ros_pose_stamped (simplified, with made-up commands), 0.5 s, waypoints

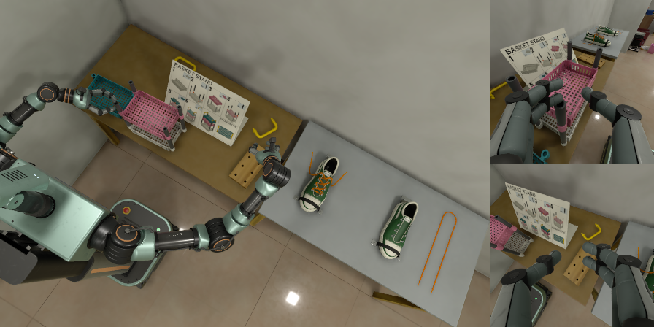R 625 -449 443, 54 40 -74, 51 -86 -10, 30, tips 0 -24 145, 12 23 147, -12 23 147. L 498 199 318, 47 -80 -37, -87 -50 -1, 26, tips 0 22 145, 12 -21 147, -12 -21 147. Base. Camera 178 -501 1607, 29 6 -96, 49 -86 9
right_pose: {position: {x: 0.6250, y: -0.4493, z: 0.4429}, orientation: {x: -0.904, y: -0.230, z: -0.333, w: 0.138}}
right_gripper: {position: 0.0299}
right_thumb: {thumb_x: 0.0000, thumb_y: -0.0243, thumb_z: 0.1453}
right_index: {index_x: 0.0115, index_y: 0.0228, index_z: 0.1469}
right_middle: {middle_x: -0.0115, middle_y: 0.0228, middle_z: 0.1469}
left_pose: {position: {x: 0.4982, y: 0.1991, z: 0.3184}, orientation: {x: 0.715, y: -0.416, z: 0.488, w: 0.279}}
left_gripper: {position: 0.0256}
left_thumb: {thumb_x: 0.0000, thumb_y: 0.0219, thumb_z: 0.1451}
left_index: {index_x: 0.0115, index_y: -0.0206, index_z: 0.1466}
left_middle: {middle_x: -0.0115, middle_y: -0.0210, middle_z: 0.1465}
base: {forward: 0.0000, left: 0.0000, turn_left: 0.000}

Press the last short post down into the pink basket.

right_pose: {position: {x: 0.6241, y: -0.4495, z: 0.4434}, orientation: {x: -0.905, y: -0.223, z: -0.335, w: 0.138}}
right_gripper: {position: 0.0300}
right_thumb: {thumb_x: 0.0000, thumb_y: -0.0244, thumb_z: 0.1460}
right_index: {index_x: 0.0115, index_y: 0.0229, index_z: 0.1468}
right_middle: {middle_x: -0.0115, middle_y: 0.0229, middle_z: 0.1468}
left_pose: {position: {x: 0.4955, y: 0.1990, z: 0.2886}, orientation: {x: 0.714, y: -0.415, z: 0.489, w: 0.280}}
left_gripper: {position: 0.0257}
left_thumb: {thumb_x: 0.0000, thumb_y: 0.0216, thumb_z: 0.1451}
left_index: {index_x: 0.0115, index_y: -0.0199, index_z: 0.1465}
left_middle: {middle_x: -0.0115, middle_y: -0.0206, middle_z: 0.1464}
base: {forward: 0.0000, left: 0.0005, turn_left: 0.000}
